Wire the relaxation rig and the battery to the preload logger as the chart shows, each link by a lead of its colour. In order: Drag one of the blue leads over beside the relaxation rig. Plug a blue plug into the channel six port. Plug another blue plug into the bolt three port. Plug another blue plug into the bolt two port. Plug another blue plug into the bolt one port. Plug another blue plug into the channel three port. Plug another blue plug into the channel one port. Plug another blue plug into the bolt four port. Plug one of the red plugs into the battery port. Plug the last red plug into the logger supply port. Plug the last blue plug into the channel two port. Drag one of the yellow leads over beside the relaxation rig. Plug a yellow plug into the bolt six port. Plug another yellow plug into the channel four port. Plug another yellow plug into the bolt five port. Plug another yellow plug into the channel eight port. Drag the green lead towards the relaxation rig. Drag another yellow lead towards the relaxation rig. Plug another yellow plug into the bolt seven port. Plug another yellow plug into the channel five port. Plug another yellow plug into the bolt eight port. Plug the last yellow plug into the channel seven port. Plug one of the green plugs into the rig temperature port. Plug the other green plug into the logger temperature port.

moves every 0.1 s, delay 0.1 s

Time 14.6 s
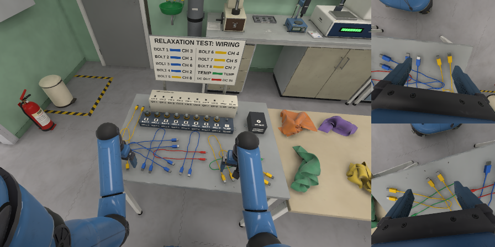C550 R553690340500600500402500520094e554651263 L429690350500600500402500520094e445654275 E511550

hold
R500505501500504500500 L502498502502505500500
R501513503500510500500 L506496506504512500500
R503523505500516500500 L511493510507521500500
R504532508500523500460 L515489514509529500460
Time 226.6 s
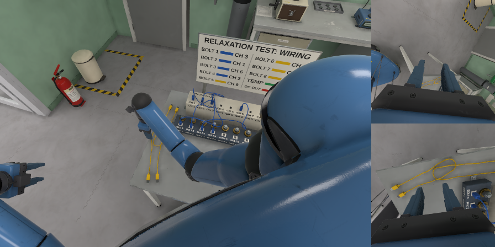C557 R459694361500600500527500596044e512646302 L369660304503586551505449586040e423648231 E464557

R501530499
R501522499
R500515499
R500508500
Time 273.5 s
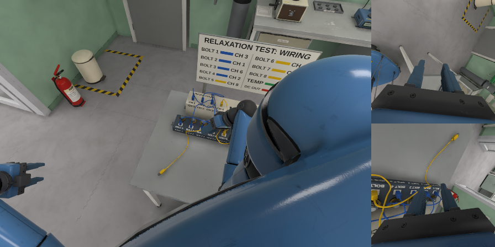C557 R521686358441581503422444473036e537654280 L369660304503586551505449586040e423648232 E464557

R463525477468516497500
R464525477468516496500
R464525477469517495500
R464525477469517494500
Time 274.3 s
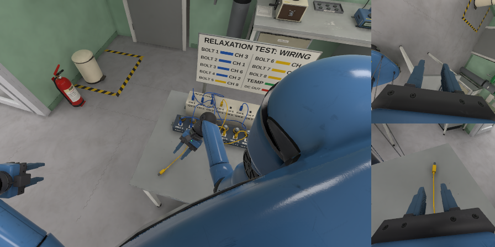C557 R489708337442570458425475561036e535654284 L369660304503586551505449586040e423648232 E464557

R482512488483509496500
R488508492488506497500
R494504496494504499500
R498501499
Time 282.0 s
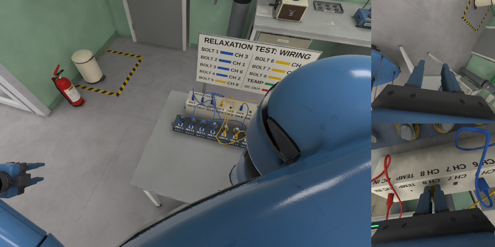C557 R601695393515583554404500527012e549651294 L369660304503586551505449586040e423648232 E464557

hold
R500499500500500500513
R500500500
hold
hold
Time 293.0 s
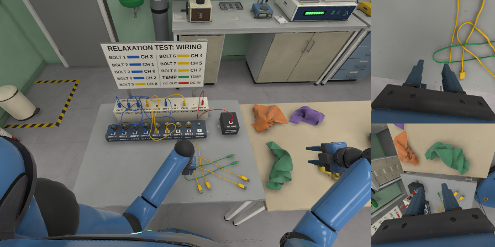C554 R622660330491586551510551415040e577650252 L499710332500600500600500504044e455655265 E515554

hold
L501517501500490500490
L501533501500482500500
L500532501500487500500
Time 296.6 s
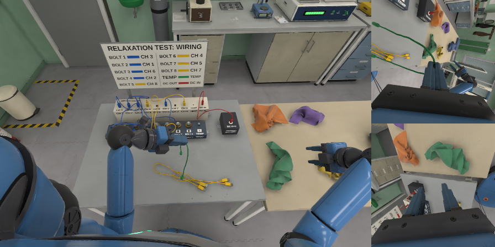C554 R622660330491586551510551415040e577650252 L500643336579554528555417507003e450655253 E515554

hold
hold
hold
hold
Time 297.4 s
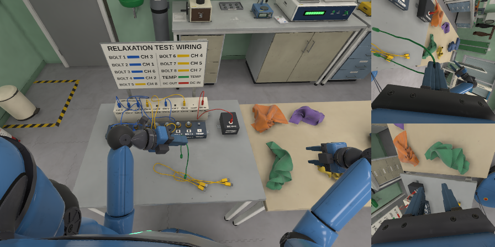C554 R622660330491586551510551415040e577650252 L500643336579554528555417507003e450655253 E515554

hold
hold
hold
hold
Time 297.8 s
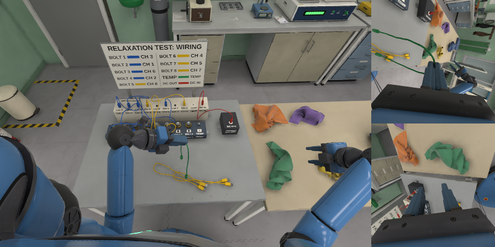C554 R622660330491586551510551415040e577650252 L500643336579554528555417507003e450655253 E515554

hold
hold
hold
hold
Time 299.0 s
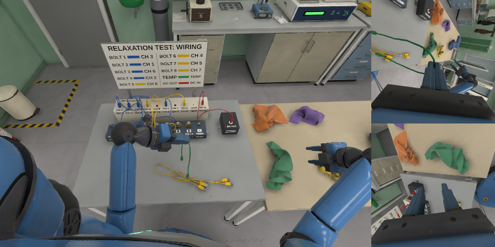C553 R622660331491586551510552415040e577650253 L504643339580556523556417506003e450655257 E515554

L547504529494517507500
L549506530496517509500
L544508527499514510500
L535511521500509509500
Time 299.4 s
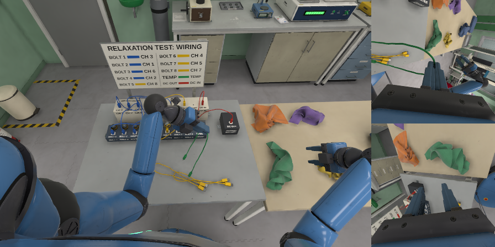C554 R622661330491586551510551415040e577650252 L523646350575566499566425497003e458651283 E515554

L525515517501506508500
L510519514502505509500
L496522514502504511500
L483525512502503512500
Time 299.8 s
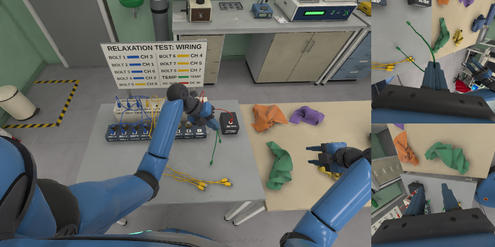C554 R622660331491586551510551415040e577650253 L532653358565576493575435489003e466646296 E515554

L474526510502502513500
L464530509502501516500
L456533508503500519500
L452537507503500522500
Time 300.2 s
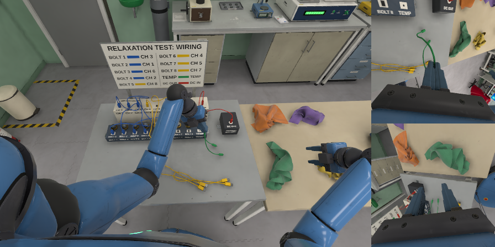C554 R622661330491586551510551415040e577650252 L519666363546588494587453485003e466645297 E515554

L451540507503500524500
L452542508504499526500
L452544508506498527500
L454546508508498526500
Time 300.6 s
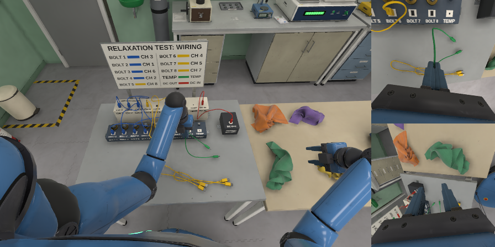C554 R622660330491586551510551415040e577650252 L498684367512599499598488484003e464646295 E515554

L456547507511498524500
L458549507515500522500
L460549506518502519500
L465544505519503513500
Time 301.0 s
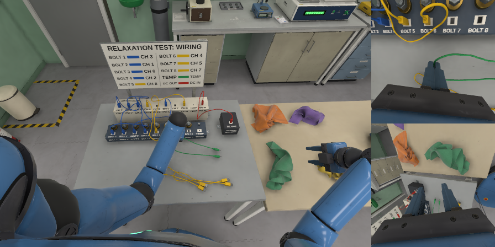C554 R622661330491586551510551415040e577650252 L479706370477596517596525487003e462649287 E515554

L472538504517503508500
L482530503510502504500
L490523502504501501521
L496513501
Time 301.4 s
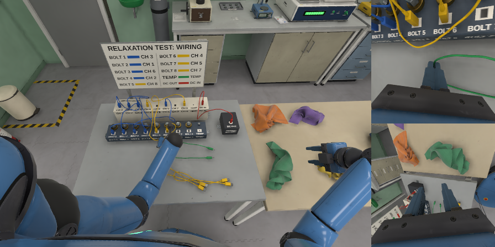C554 R622660331491586551510551415040e577650253 L468721372468588536592538490003e459653278 E515554

hold
hold
hold
hold
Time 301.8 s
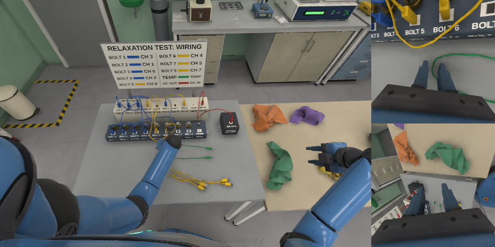C554 R622661330491586551510551415040e577650252 L467723372468588536592538490024e458653278 E515554

hold
hold
L505488495
L509473490
L509456490
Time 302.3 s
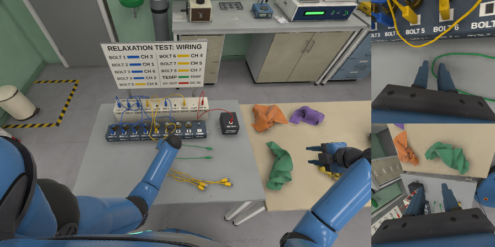C554 R622661330491586551510551415040e577650252 L468721371468588536592538490024e458653277 E515554

L507444491500498500520
L503448490501488496500
L498461490503476492500
L494479491504468490500
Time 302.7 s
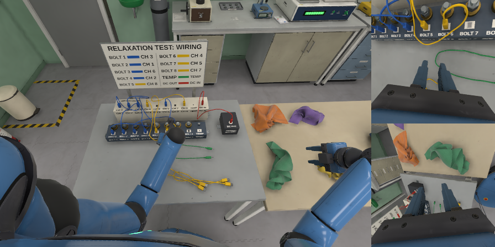C553 R622660331491586551510551415040e577650253 L471700367468588535594535497034e457654274 E515554

L493494491505464489500
L492502490505463489500
L492506490505463489500
L493507490504463490500
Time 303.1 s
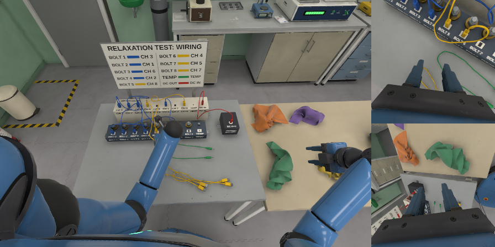C554 R622661330491586551510551415040e577650252 L469695362468591525586518547044e457653274 E515554

L493508490504463490500
L494508491505463490500
L494509491504463491500
L494509491504463491500
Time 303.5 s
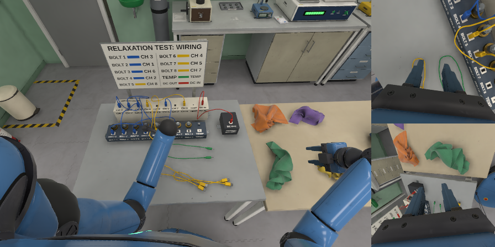C554 R622660330491586551510551415040e577650252 L466699358472595514548502588044e456653275 E515554

L494509491504463492500
L494508491503463492500
L495508491503462492500
L495509492503462492500
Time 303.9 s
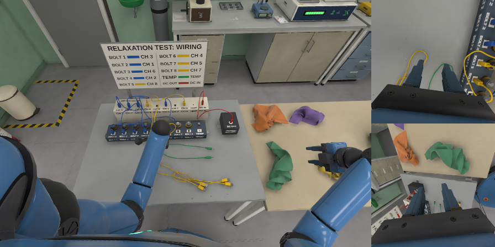C554 R622660330491586551510551415040e577650252 L463703354479598505493494600044e455654274 E515554

L495509492503463492500
L495508492502462492500
L495508492502463493500
L495507493502467494500
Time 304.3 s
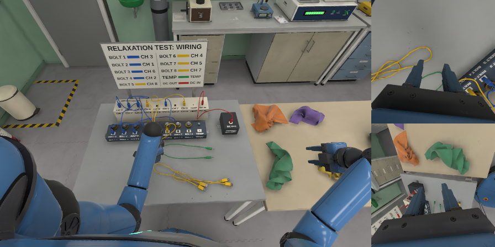C554 R622660330491586551510551415040e577650252 L461707350490600500438494578044e453654272 E515554

L496506494501472495500
L498505496501479496500
L499503498500486497500
L499501499500493499500
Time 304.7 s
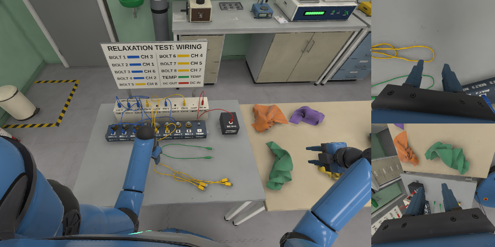C554 R622660330491586551510551415040e577650252 L459709348498600499412499547044e452654269 E515554

hold
L500500499500500500500
hold
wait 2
L499518498501498500482
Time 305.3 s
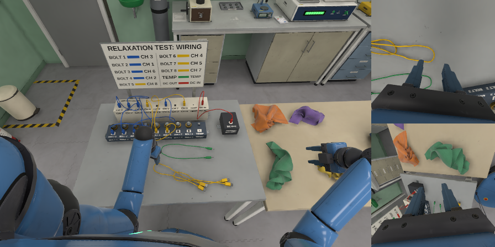C554 R622660330491586551510551415040e577650252 L459710347500600499408500539044e451654268 E515554

L497535497501497500500
L498533497
L499523499501499499500
L500516500
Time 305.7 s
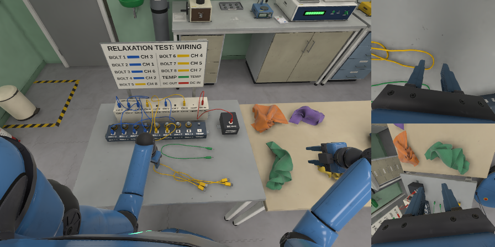C554 R622660330491586551510551415040e577650252 L458721346500600500407500536031e451655267 E515554

L500511500500500500500
L500505500
hold
hold
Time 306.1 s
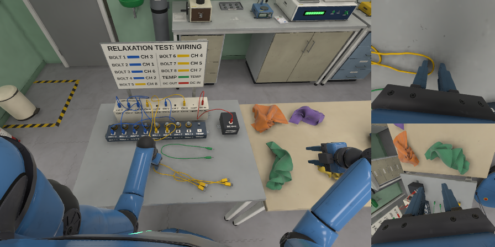C554 R622660330491586551510551415040e577650252 L458726347500600500407500536026e451655268 E515554

L500500500500500500474
hold
hold
hold
hold
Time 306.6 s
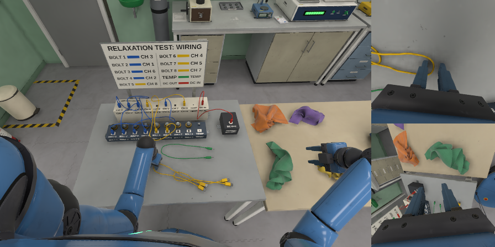C554 R622660330491586551510551415040e577650252 L458727346500600500407500536019e451655268 E515554

hold
hold
hold
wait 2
L500487500
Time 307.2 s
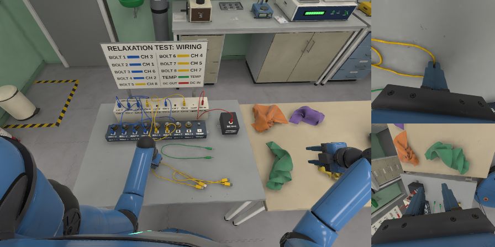C554 R622660330491586551510551415040e577650252 L458726346500600500407500536003e451655268 E515554

L502473499500500499500
L510460497499500495500
L519451496497499491500
L523447496497499487500
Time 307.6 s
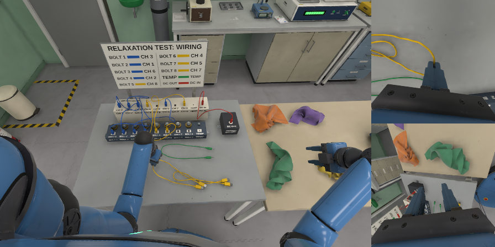C554 R622660330491586551510551415040e577650252 L461713346505600499407505535003e451655266 E515554

L524446496499499484500
L524446496502498482500
L523446496505496479500
L522445495507495477500
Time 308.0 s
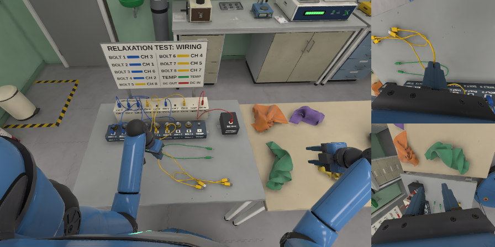C554 R622661330491586551510551415040e577650252 L472689344529596501410527533003e451655266 E515554

L520445496507495477500
L515448497507497479500
L511452498507498481500
L508457499507500483500
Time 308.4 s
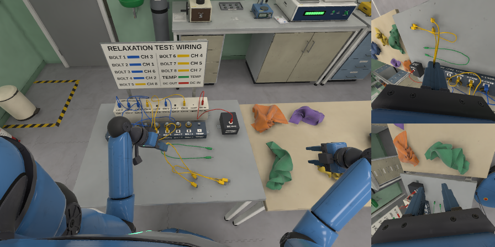C554 R622660331491586551510551415040e577650253 L479666342558581514421551533003e450655264 E515554

L506462500507502485500
L505466500509501486500
L505470499511500488500
L504475499511500490500
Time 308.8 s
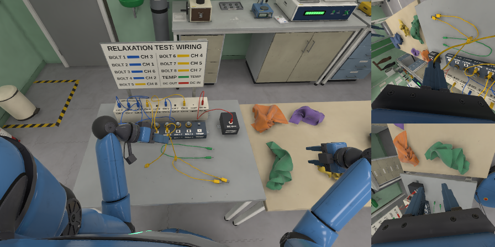C554 R622661330491586551510551415040e577650252 L482650342574564522433563541003e450655262 E515554

L502481499509500492500
L501490500
L501498500501500499500
hold
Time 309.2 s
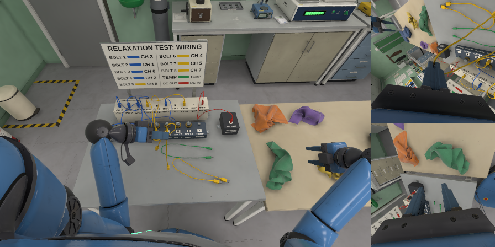C553 R622660331491586551510551415040e577650253 L483643342579554528439564547003e450655260 E515554

L500500500
hold
hold
hold
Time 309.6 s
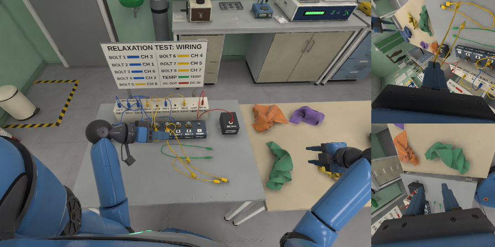C554 R622660330491586551510551415040e577650252 L483643341579554528439564547003e450655259 E515554

hold
hold
hold
hold
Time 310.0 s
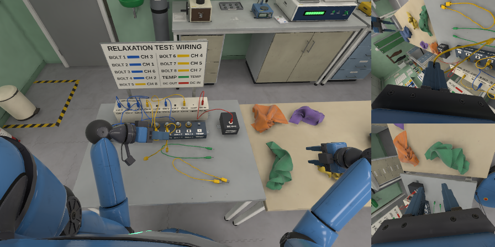C554 R622660330491586551510551415040e577650252 L483643342579554528439564547003e450655259 E515554

hold
hold
hold
hold
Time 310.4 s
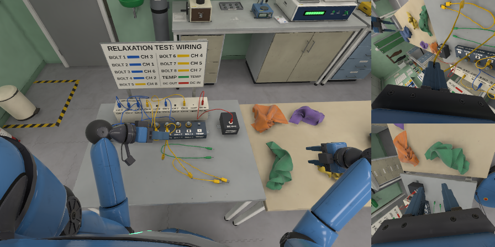C554 R622660330491586551510551415040e577650252 L483643342579554528439564547003e450655259 E515554

hold
hold
hold
hold
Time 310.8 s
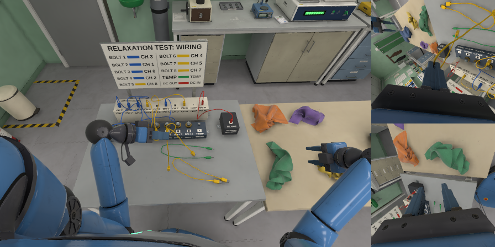C554 R622660330491586551510551415040e577650252 L483643342579554528439564547003e450655259 E515554

hold
hold
hold
hold
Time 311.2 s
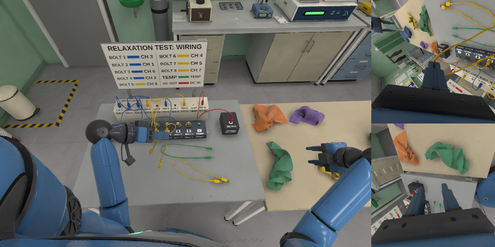C554 R622660330491586551510551415040e577650252 L483643342579554528439564547003e450655259 E515554

hold
hold
hold
hold
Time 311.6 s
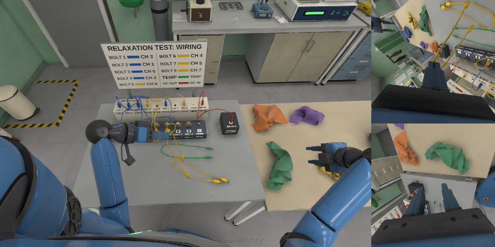C554 R622660330491586551510551415040e577650252 L483643342579554528439564547003e450655259 E515554

hold
hold
hold
hold
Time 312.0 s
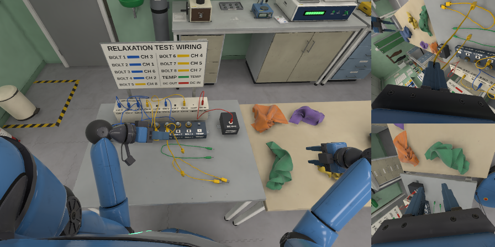C554 R622660330491586551510551415040e577650252 L483643342579554528439564547003e450655259 E515554

hold
hold
hold
hold
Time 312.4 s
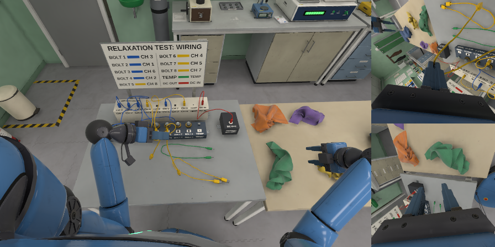C554 R622660330491586551510551415040e577650252 L483643342579554528439564547003e450655259 E515554

hold
L498500500499499499500
L493500501494495498500
L485500501487490496500
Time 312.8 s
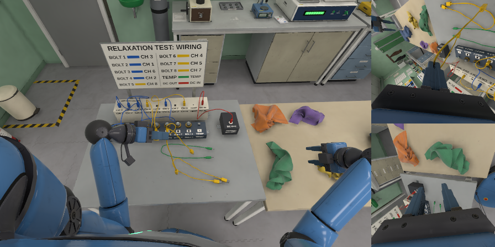C554 R622660330491586551510551415040e577650252 L482643342579554529439565545003e450655259 E515554

L475501502480484493500
L465501503475478491500
L455501504476473491500
L448501505480470493500
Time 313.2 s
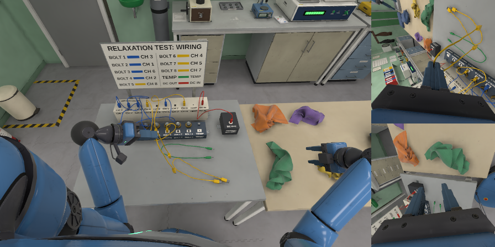C554 R622660330491586551510551415040e577650252 L472643342577555532440579511003e449655261 E515554

L442501506485470497500
L438501506491471502500
L436502506497475510500
L436502506500480519500
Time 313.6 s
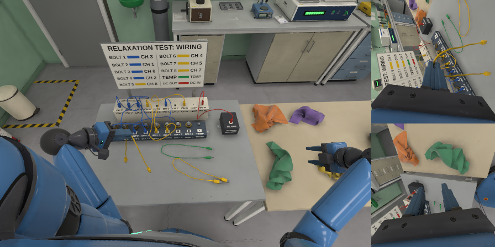C554 R622660330491586551510551415040e577650252 L443644345559561553450579464003e448655262 E515554

L439502506501488528500
L443503505501496534500
L451504505500502535500
L459505504497507534500
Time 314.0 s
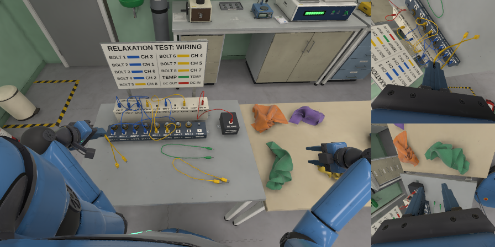C554 R622660330491586551510551415040e577650252 L418646348521577560427554457003e444654267 E515554

L467506503494509531500
L472506502492509526500
L478507502491508522500
L482509502490507519500
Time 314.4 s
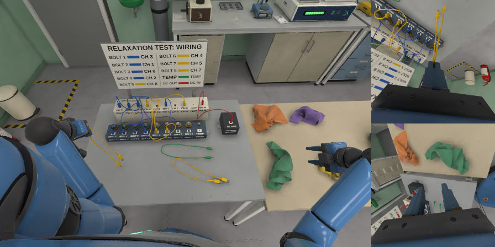C554 R622660330491586551510551415040e577650252 L405648349496585553409519464003e441654271 E515554

L488510502490507516500
L494511502489507513500
L501514502488506512500
L508518502487506512500
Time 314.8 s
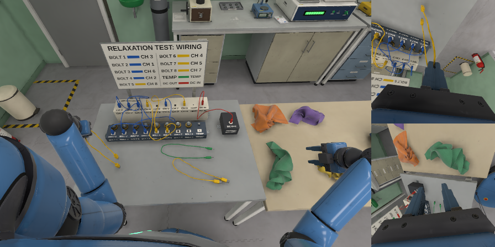C554 R622660330491586551510551415040e577650252 L399654350478590539404488475003e441653274 E515554

L518522502486506511500
L528525503485505510500
L538530503486504508500
L545534503488503504500
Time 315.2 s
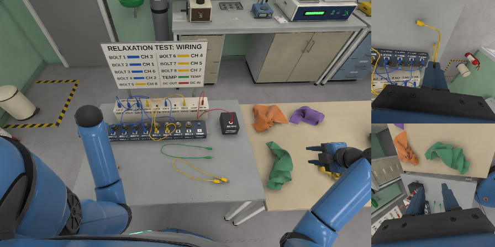C554 R622660330491586551510551415040e577650252 L409664351466592521406468488003e446654274 E515554

L548537503491501499500
L548540503492499494500
L547542503493498490500
L546543504493498488500
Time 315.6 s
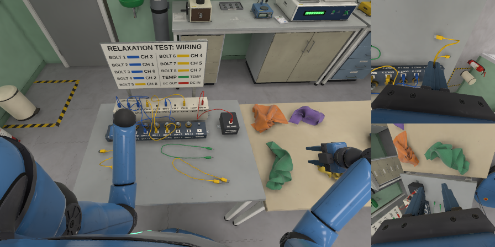C554 R622660330491586551510551415040e577650252 L430681353468594508405468493003e450654273 E515554

L545545504495499486500
L542547503497499485500
L540549503498499486500
L538549503500499487500
